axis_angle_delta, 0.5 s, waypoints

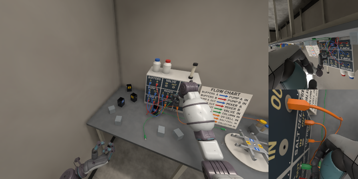R 780 -374 963, 72 40 -56, -37 -46 -81, 0, tips 23 50 134, 28 66 136, 9 55 82. L 462 135 936, 56 -42 72, -1 86 51, 7, tips 24 -39 133, 26 -77 135, 9 -54 93. Base. Camera 147 -4 1538, 82 -6 -58, -7 -100 0

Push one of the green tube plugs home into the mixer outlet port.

right position: 1.6 -1.0 -0.2; rotation: -0.26 -0.78 -0.57 0.2; gripper: 0.0; thumb: 0.5 2.0 -1.2; index: 0.5 -2.1 -1.5; middle: 0.0 0.0 -0.2
left position: 0.2 -0.1 -0.1; rotation: 0.52 0.86 -0.01 0.2; gripper: 0.7; thumb: 0.0 0.1 0.0; index: 0.0 0.0 0.0; middle: 0.0 0.0 0.0
base: 0.0 0.0 0.0
